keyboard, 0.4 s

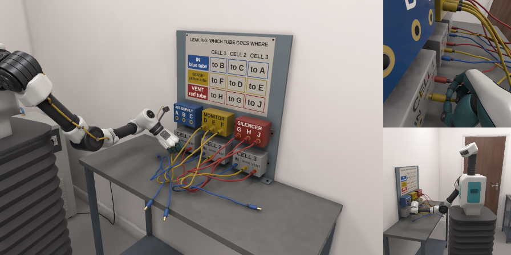R -54 591 1240, 35 86 38, 68 4 -73, 0, tips 16 38 106, 19 57 108, 7 45 63, -10 43 56, -22 42 51. Base. Camera 636, 0 36 93, 100 -1 0

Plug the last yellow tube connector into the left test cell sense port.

> d3 r3 w8 B 0 0 -0.1
